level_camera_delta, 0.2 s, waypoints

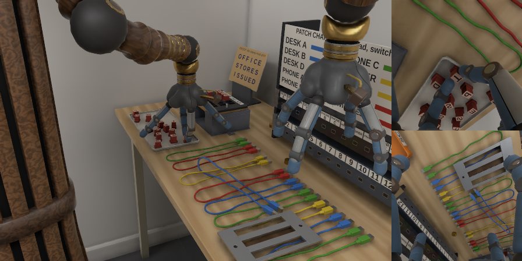R 259 333 647, 0 100 0, -69 0 73, 195, tips 0 -110 179, 109 0 179, 0 109 179, -109 0 179. L -29 514 1088, 0 100 0, 24 0 -97, 19, tips 0 19 179, 144 0 160, 0 -20 179, -146 0 158. Camera 550, 0 42 91, 100 0 0

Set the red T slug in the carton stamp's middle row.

R500500500500500500500t500500500m500500500 L500501500500501500481t500494499i501500499m500506499r501500501
